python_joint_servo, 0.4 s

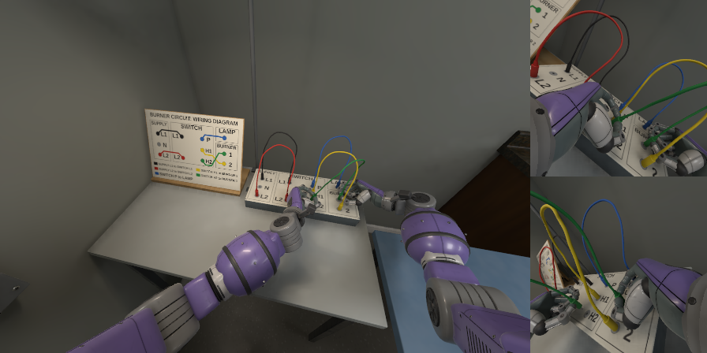R joints 37 27 11 54 90 -71 -17, 525 -287 66, 3 89 -45, 100 -3 1, 0, tips 17 35 106, 19 56 109, 6 45 62, -10 43 56. L joints 40 0 -59 78 -31 -35 133, 513 -198 84, 35 -84 -40, -92 -39 1, 1, tips 16 -35 106, 20 -56 108, 6 -45 62, -10 -43 56. Torso joints 510. Base. Head -3 44. Camera 118 -4 569, 72 -4 -69, -5 -100 0
right.servo_j([0.638, 0.471, 0.196, 0.942, 1.576, -1.238, -0.301])
right.gripper.move(0.000)
right.move_thumb(0.017, 0.035, 0.106)
right.move_index(0.019, 0.056, 0.109)
right.move_middle(0.006, 0.045, 0.062)
right.move_ring(-0.010, 0.043, 0.056)
left.servo_j([0.701, -0.002, -1.030, 1.353, -0.540, -0.617, 2.322])
left.gripper.move(0.001)
left.move_thumb(0.016, -0.035, 0.106)
left.move_index(0.020, -0.056, 0.108)
left.move_middle(0.006, -0.045, 0.062)
left.move_ring(-0.010, -0.043, 0.056)
torso.move(0.510)
base.move(0.000, 0.000, 0.000)
head.move(-0.052, 0.767)

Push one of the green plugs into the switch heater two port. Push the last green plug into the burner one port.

right.servo_j([0.639, 0.471, 0.196, 0.932, 1.576, -1.239, -0.308])
right.move_thumb(0.018, 0.049, 0.099)
right.move_index(0.021, 0.043, 0.100)
left.servo_j([0.668, -0.022, -1.003, 1.302, -0.713, -0.511, 2.501])
left.gripper.move(0.000)
left.move_thumb(0.017, -0.039, 0.105)
left.move_index(0.020, -0.049, 0.103)
left.move_middle(0.006, -0.045, 0.063)
head.move(-0.051, 0.766)
